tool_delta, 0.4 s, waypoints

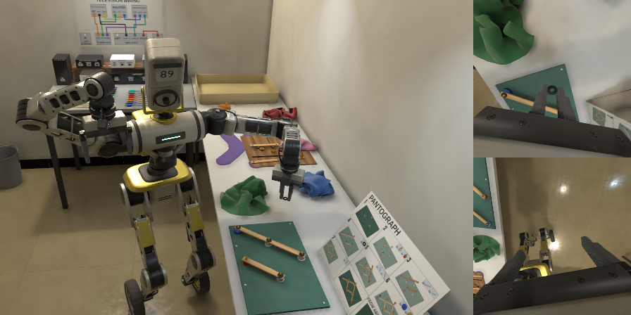R -346 577 970, 0 100 0, -87 0 -49, 110. L 226 854 1175, 1 100 0, 93 -1 -36, 19. Base. Camera 999, 2 51 86, 100 -5 0

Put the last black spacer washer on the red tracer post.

R500500500 L347465500500500531495 B500500500
